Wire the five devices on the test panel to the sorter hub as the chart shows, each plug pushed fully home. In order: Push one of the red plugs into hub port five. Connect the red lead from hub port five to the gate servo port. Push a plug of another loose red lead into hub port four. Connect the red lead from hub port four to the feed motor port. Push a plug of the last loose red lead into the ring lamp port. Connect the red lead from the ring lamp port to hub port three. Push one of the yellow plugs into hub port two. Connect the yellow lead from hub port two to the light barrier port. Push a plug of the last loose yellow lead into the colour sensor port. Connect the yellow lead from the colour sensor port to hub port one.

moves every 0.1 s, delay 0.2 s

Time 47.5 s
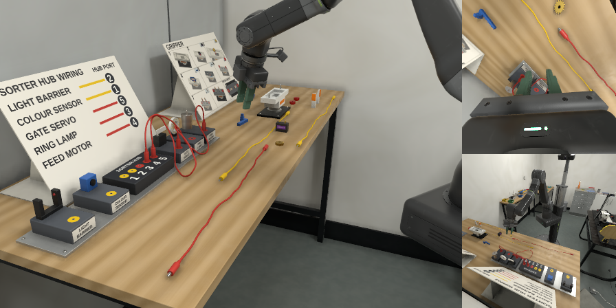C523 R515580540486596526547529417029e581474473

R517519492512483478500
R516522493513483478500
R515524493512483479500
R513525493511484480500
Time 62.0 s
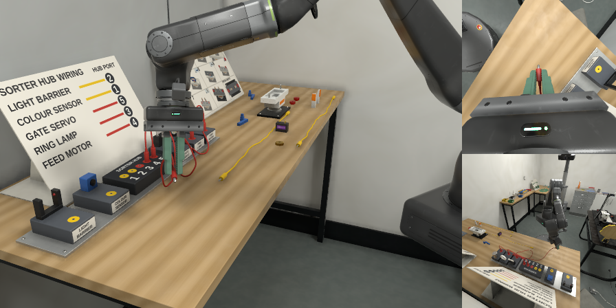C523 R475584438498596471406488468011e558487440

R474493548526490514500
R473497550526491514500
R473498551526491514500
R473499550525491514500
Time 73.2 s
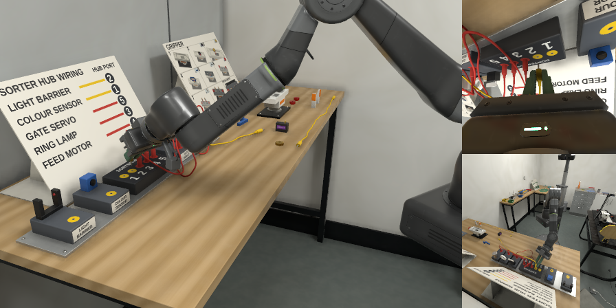C523 R444595480445566552431500427011e548501443

hold
R501502500500500501500
R501505500501500501500
R501507500501500501500
R501505500
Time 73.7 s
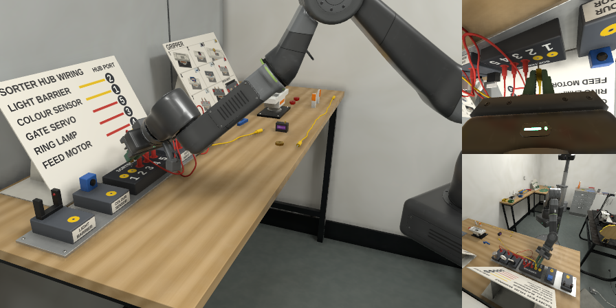C523 R444596480445565552431500428011e547501443

R501504500
R501505500
R502507500
R502509500
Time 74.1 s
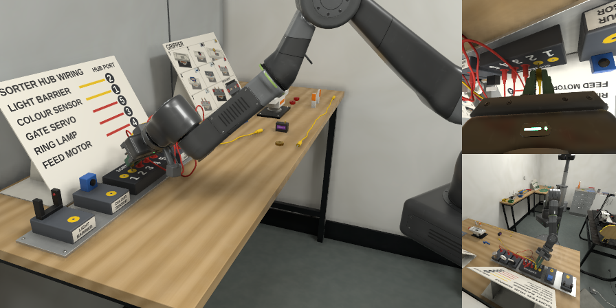C523 R444599481445564553431500428011e546503444

R501510500
R501510500
R501511500
R501511501
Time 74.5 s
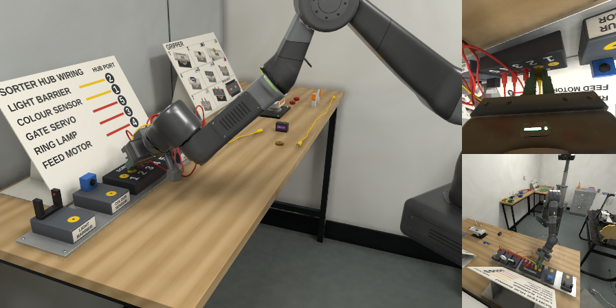C523 R444601480444564553431500428011e545504444

R501509501
hold
hold
R501506501
R501503501499500499515
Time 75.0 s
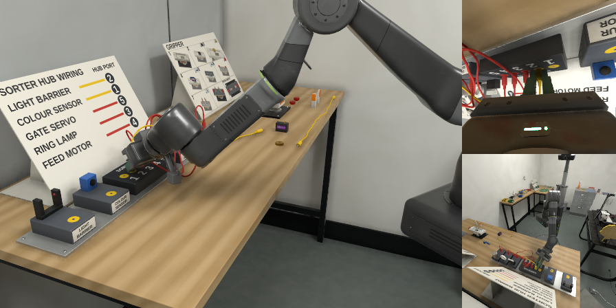C523 R444602480444563553431500428011e545505444

R501503500499500499507
hold
hold
hold
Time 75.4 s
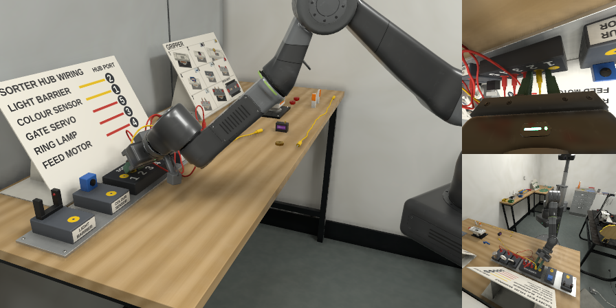C523 R444602480445564553431500428026e545505444

hold
R502499501
R503496499
R506492496
R511483491
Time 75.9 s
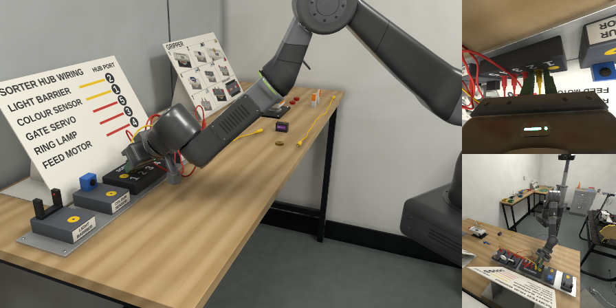C523 R444602480445564553431500428018e545505444

R516475488501500499510
R520465489504499496500
R523460494507498492500
R525461506510497487500
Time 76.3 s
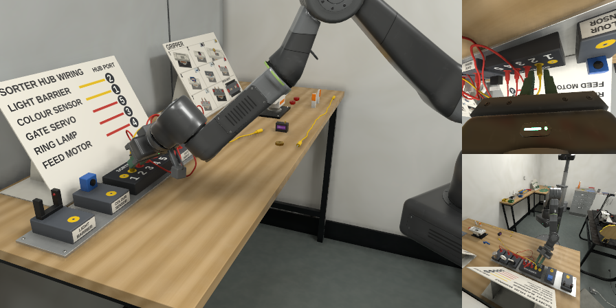C523 R448596477445564553431501428018e549499442

R527467520512496482500
R530477535513495478500
R533487546514495476500
R536495552513495474500
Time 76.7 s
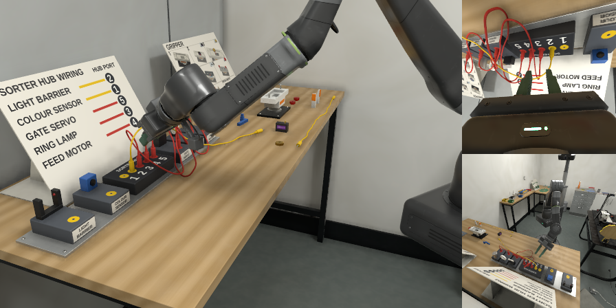C523 R458581479454566559437522426028e557488439

R537498554511494473500
R538499554509494473500
R539500554508494472500
R539500554505494472500
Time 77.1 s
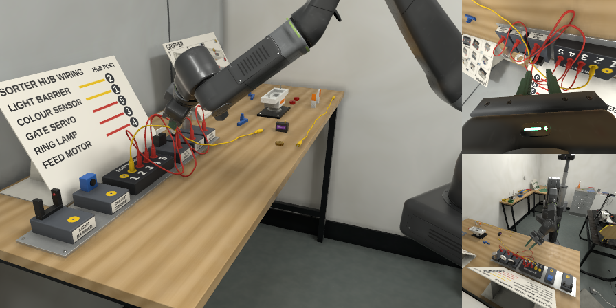C523 R472578500473568568458555428028e561484446

R538500554503493472500
R538499553501493472500
R538499552499493471500
R538499551496493472500
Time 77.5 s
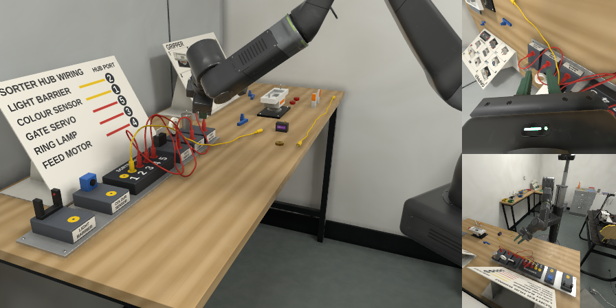C523 R488578523494570572492571430028e562484456

R538499551494492473500
R538499551493492473500
R537501550491492473500
R534507546488492475500
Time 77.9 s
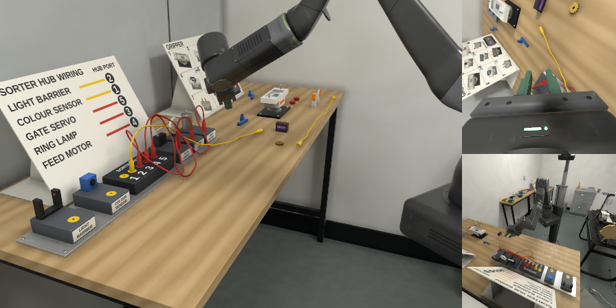C523 R504578545516572568528563427028e563487468

R531515540487491476500
R524526530486491478500
R518536521486492480500
R512541512487493484500
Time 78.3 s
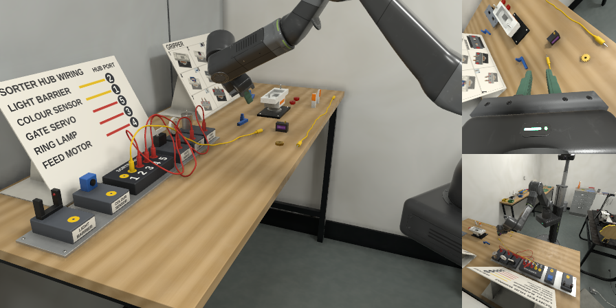C523 R519581565535573559556534424028e562495482

R508540506490495489500
R504530502494497494500
R502519501497499497500
R502508500
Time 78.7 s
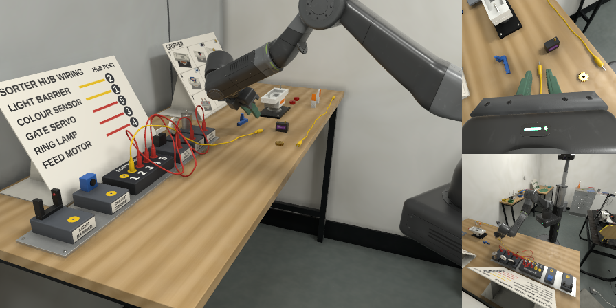C523 R524598571547574549568504427028e557509491

hold
hold
R501499500
hold
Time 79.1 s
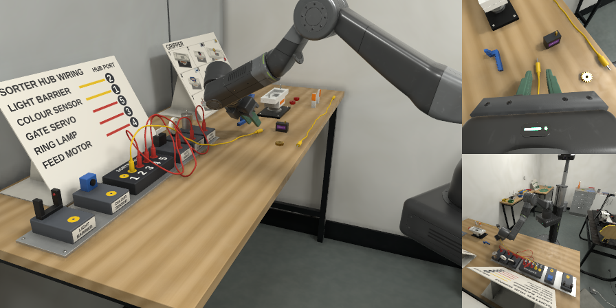C523 R525603571549573547569500428028e555514492

R503502503
R506505506
R510510510
R512513512
R510514510
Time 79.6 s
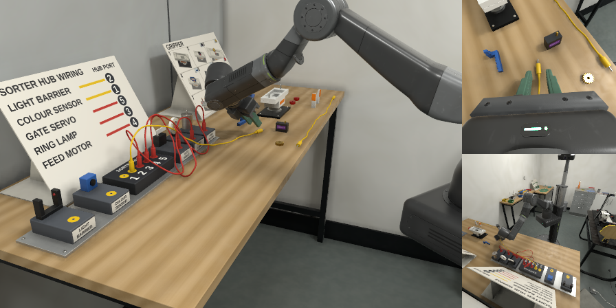C523 R526605572549573547569500428028e556514493

R506513505
R503509502
R502505500
hold
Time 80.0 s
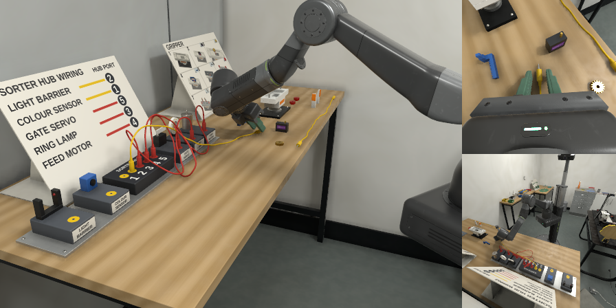C523 R529611576549574547569500428028e556518496

R501500500
R501499500500500500472
hold
hold
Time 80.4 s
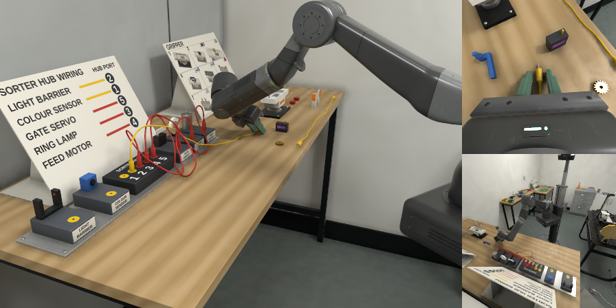C523 R529612577549573547569500428028e556519497

hold
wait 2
R498494496
R495487492501500500500
R490475487502499501500
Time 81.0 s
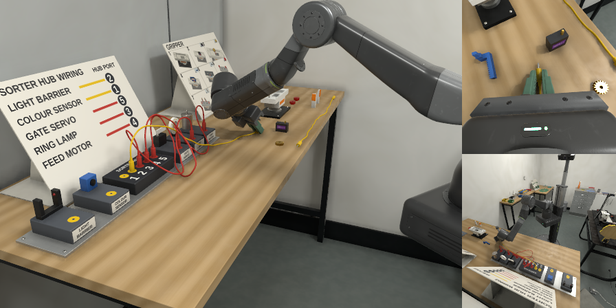C523 R529612577549573547569500428011e556519497

R485465483503499503500
R481455479505499506500
R479449478507498509500
R478444478508498513500
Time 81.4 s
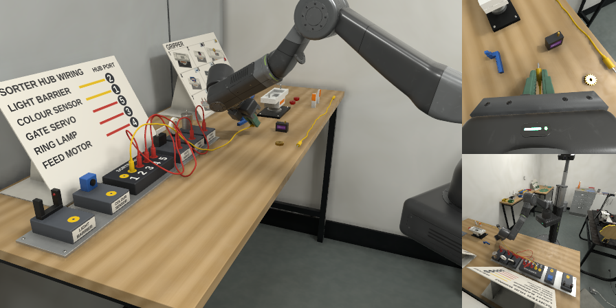C523 R525603572547573549570503428011e556512492

R478443479509497515500
R479443480509497516500
R478443480508497517500
R478444479506497518500
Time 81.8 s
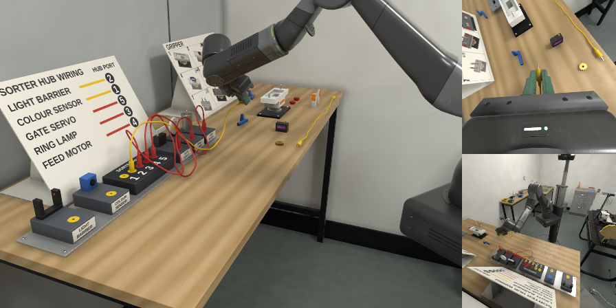C523 R515580563533573559570524432011e561495480

R478446477504497518500
R476453473503497518500
R474462467502496519500
R471475459500496519500
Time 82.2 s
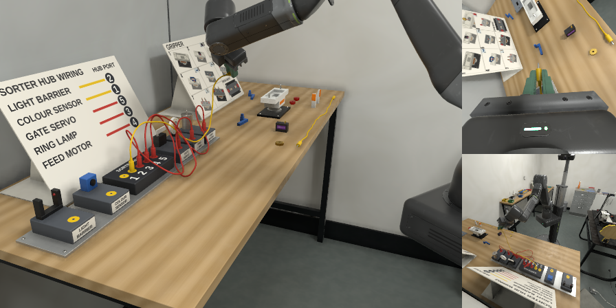C523 R505557554511573568563547439011e571480470

R470486453498497519500
R468495448497497518500
R467500445495496518500
R467501443493496518500
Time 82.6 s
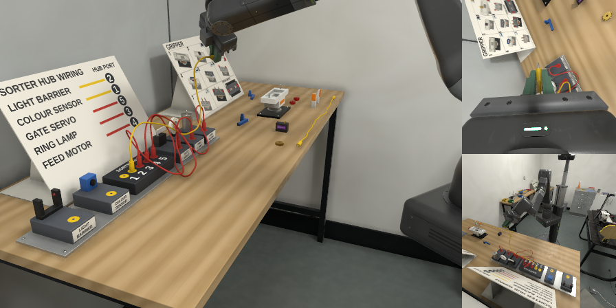C523 R492545537488572568551564442011e577472460

R467501443492496517500
R467502443491496516500
R467502442489496516500
R467501442488496515500
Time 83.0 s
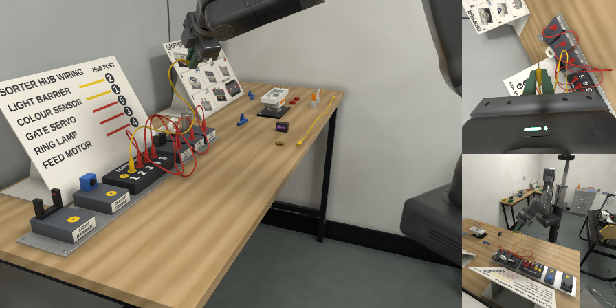C523 R477546513466571561536570439011e578470451

R468501442487496514500
R468502442486496513500
R468503442485496512500
R469507443484495510500
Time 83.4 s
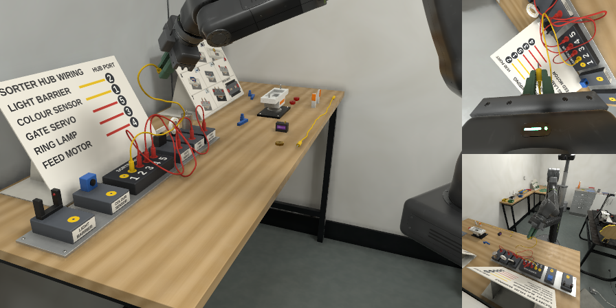C523 R462547489447571547524566429011e576471444

R471513445483495509500
R474523449482496507500
R476530452482496506500
R477538454482495505500
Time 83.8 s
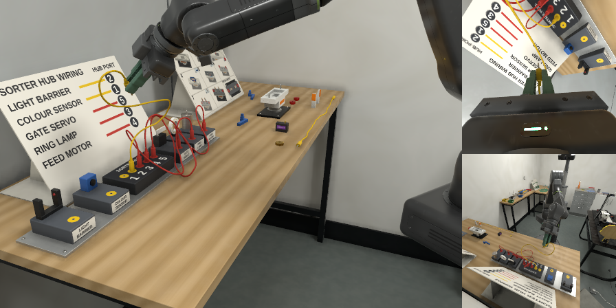C523 R448550465434570528520551417011e571474438

R479542456482495503500
R480544457481496501500
R481544458481496500500
R483544462483496500500
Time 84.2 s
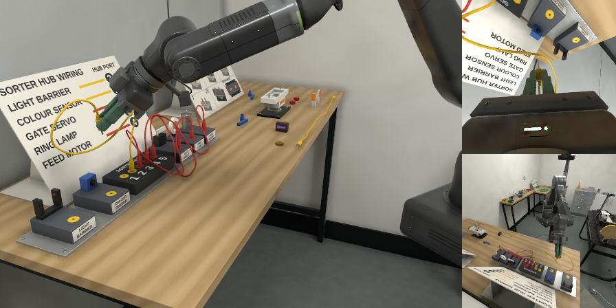C523 R438566445428569505522530407011e562483433

R486543468486496499500
R491538477490497499500
R495531486494498499500
R498521494497499499500
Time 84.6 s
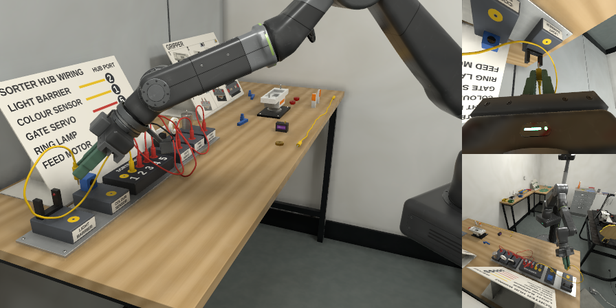C523 R430584429429568485527506404011e551496430

R500513498
R501505500
hold
hold
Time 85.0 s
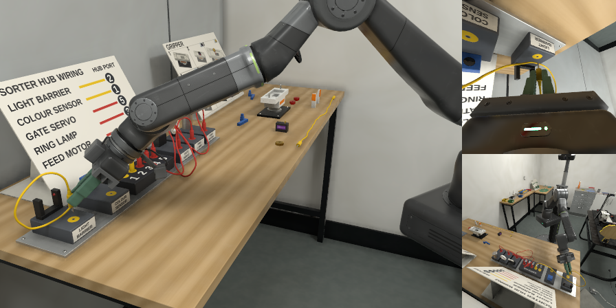C523 R428595425430568480528500404011e547502430

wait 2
R501503501499500501500
R500506501
R500506501499500501500
R501504500
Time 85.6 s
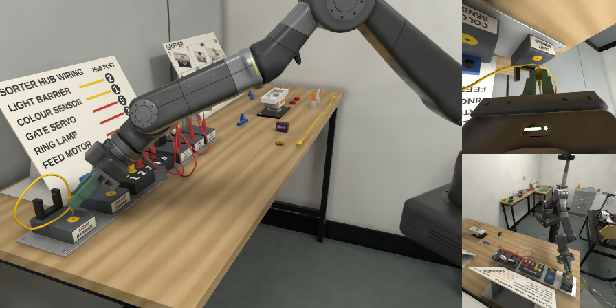C523 R428596425429568479528500404011e546503430

R501504500
R501505500
R501506500
R502508501
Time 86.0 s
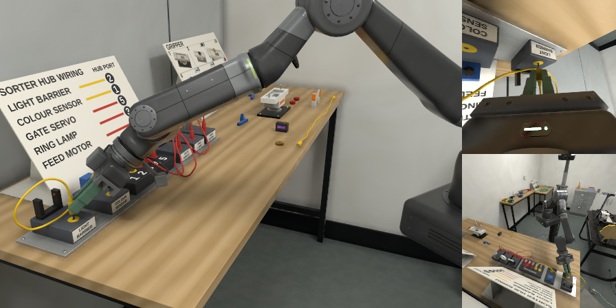C523 R428598425429567479528499404011e546505430

R501510501
R501510501
R501512500
R501513500
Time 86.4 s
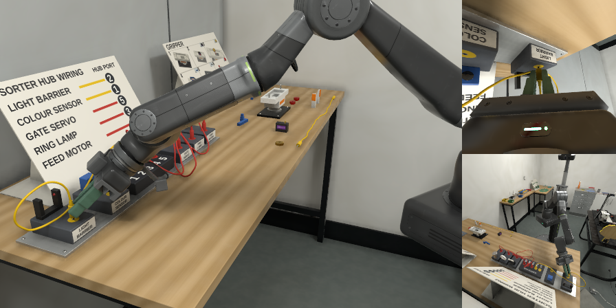C523 R427600425428566478528499404011e545506430

hold
hold
R502506501
R502504501500500498514
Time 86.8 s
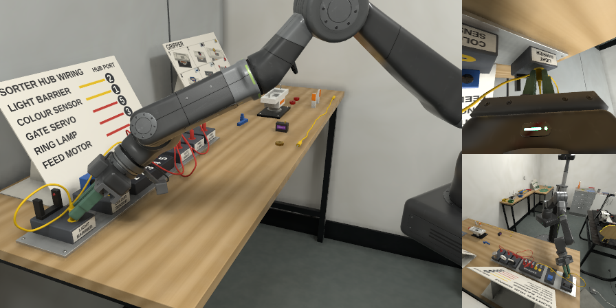C523 R427602425428566479528500404011e544507430

R502503501500500498507
hold
hold
hold
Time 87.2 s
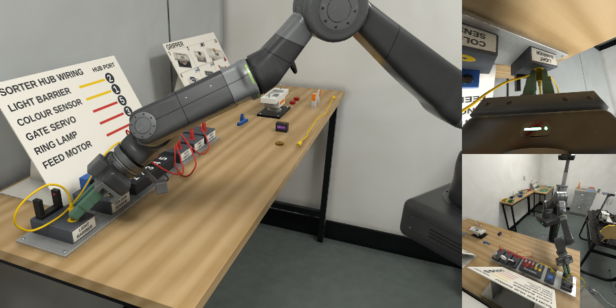C523 R427602425428566478528499404013e544507430

R504496501
R508491502
R515481505
R521472508499501500510
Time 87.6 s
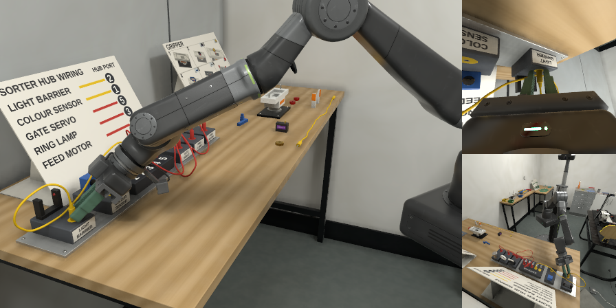C523 R428602425429567479528499404018e545506430

R528462512495503498500
R532458517492505496500
R535462525487508494500
R537470532483510492500
